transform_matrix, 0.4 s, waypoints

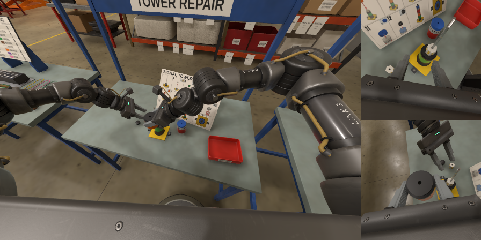R 441 146 273, 17 74 -64, 98 -22 1, 55. L 561 226 164, 21 -65 -73, -95 -31 0, 50. Base. Camera 124 3 667, 63 3 -78, 5 -100 0
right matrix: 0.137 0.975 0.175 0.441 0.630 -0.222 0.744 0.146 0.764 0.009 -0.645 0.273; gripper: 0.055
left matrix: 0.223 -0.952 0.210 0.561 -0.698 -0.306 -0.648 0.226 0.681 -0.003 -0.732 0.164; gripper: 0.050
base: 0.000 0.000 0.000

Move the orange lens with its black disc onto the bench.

right matrix: 0.138 0.976 0.169 0.415 0.630 -0.218 0.745 0.143 0.764 0.004 -0.645 0.184; gripper: 0.045
left matrix: 0.223 -0.953 0.205 0.546 -0.696 -0.303 -0.651 0.179 0.683 0.003 -0.731 0.137
